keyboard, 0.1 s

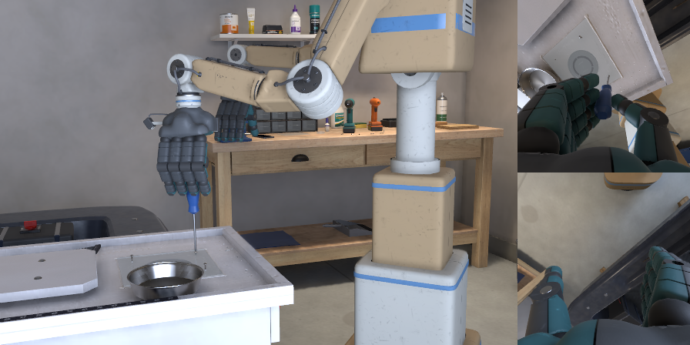R -62 179 2005, 0 100 0, -47 0 -89, 156, tips 0 -96 181, 43 93 184, 14 93 184, -14 93 184, -43 93 184. L -163 238 1327, 1 100 -9, 27 8 96, 19, tips 0 27 179, 43 -19 184, 14 -19 184, -14 -19 184, -43 -19 184. Camera 415, 0 16 99, 100 2 0

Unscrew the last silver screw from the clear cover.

L> d1 q12 x15
